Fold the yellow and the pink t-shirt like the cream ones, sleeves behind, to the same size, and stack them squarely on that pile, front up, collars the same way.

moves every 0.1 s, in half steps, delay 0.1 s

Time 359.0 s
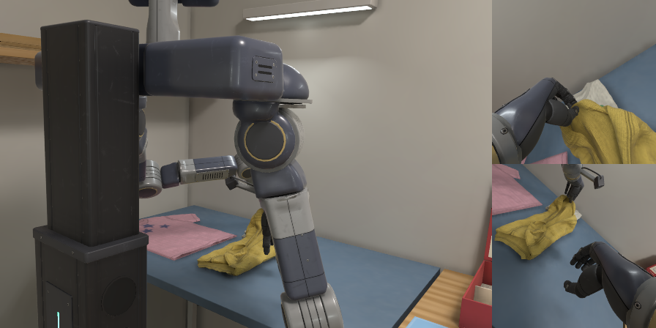C509 R520594501493599511539492592036t515521624i521572625m504572625r488573622l472575609e532591410 L529597596514597521448525419000t515454621i516441626m504443624r487449622l472446609e432563546

L524516534
L522520530504500498500
L518524528
L516526526
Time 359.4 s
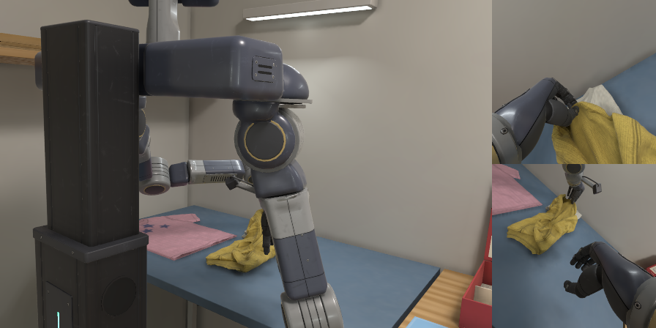C509 R520594501493599511539492592036t515521624i521572625m504572625r488573622l472575609e532591410 L534602604515596524448528419000t515454621i516441626m504443624r487449622l472446609e438561546

L512524520502500498500
L510522516
L508518510
L504510506
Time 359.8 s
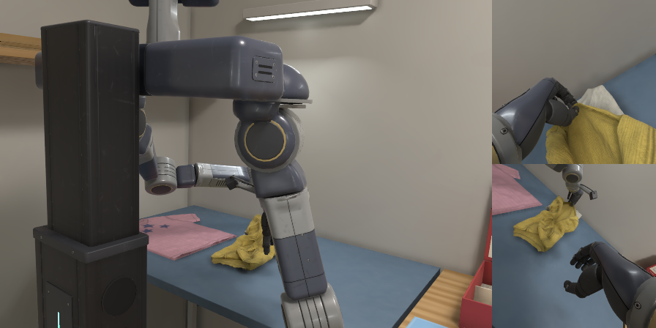C509 R520594501493599511539492592036t515521624i521572625m504572625r488573622l472575609e532591410 L537608609516596525449529419000t515454621i516441626m504443624r487449622l472446609e442561546

L502504502
L500500500
hold
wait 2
R498500502498496500500 L500498500t504478489i503520492m500508497r500499500
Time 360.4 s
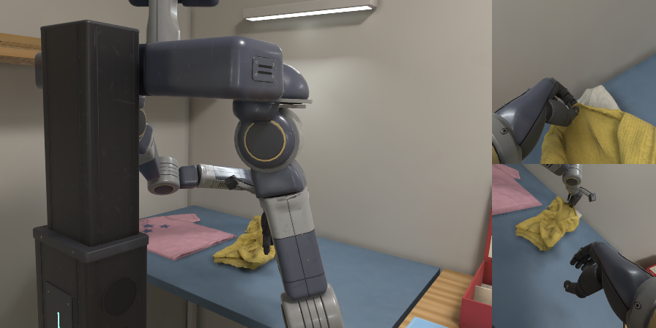C509 R520594501493599511539492592036t515521624i521572625m504572625r488573622l472575609e532591410 L538609610516596525449530419000t515454621i516441626m504443624r487449622l472446609e443561546

R498500506498492498500 L502498502t502491496i503513495m500503498r500495500l500496501
R498500510498488496500 L504498504t501509502i504501499m500496500r501492499l501492500
R498500512498484496500 L504498504t500513504i503499500m500496501r500492500l500492500
R496500516498478496500 L504498504t499520503i503491500m500490501r500489500l500489500
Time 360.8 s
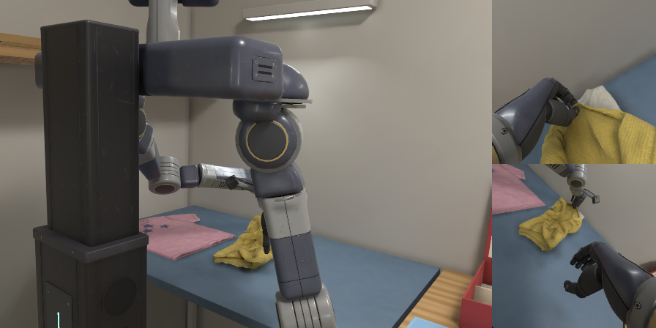C509 R520594503494599509532494595036t515521624i521572625m504572625r488573622l472575609e528592414 L539609611516596525449530419002t516458622i519442625m504441624r488443621l472441609e444560546

R494500522496474494500 L502500502t499512502i502494501m500495501r500495500l500495500
R494502524496472494500 L504498502t500508500i501493500m500494500r500493500l500493500
R494500526496472494500 L504496504t500502500
R494500526496472494500 L500486502l500497500
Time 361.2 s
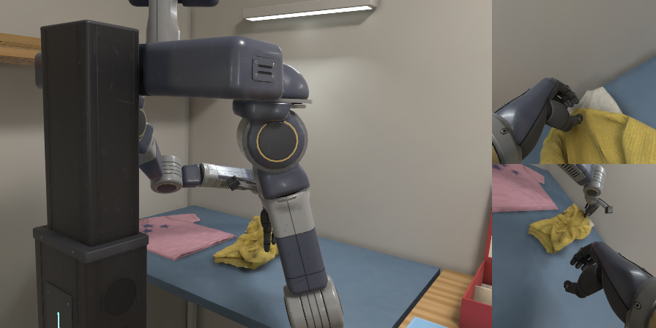C509 R519594509498600504509496599036t515521624i521572625m504572625r488573622l472575609e539589421 L540609612516596525449530419025t515474624i521433625m504433625r487433621l472431609e446560546

R492502526498470494500 L496474498
R490502524498470494500 L490462494e486488512
R490502524496470494500 L486452494500502500500e480484516
R490504526496470494500 L480452494498510502500
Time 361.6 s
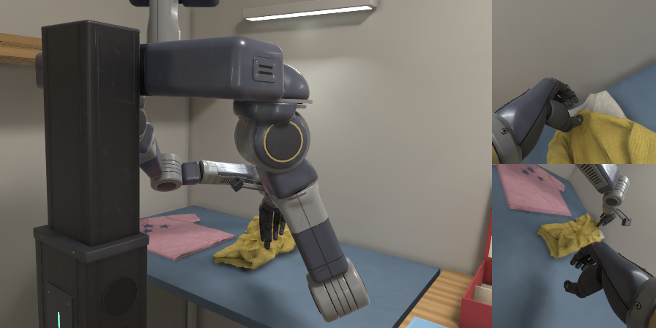C509 R517595514502600502489499599036t515521624i521572625m504572625r488573622l472575609e549584429 L539602612516595525449530420026t515474624i521432625m504432625r487432622l472430609e442557548

R490506526496470494500 L472458492496518504500t500504500i500496500m500496500r500496500l500496500
R490506526496470494500 L456462492494524506500
R490504524496468494500 L444464494494530506500
R490504524496470494500 L434466494494532506500
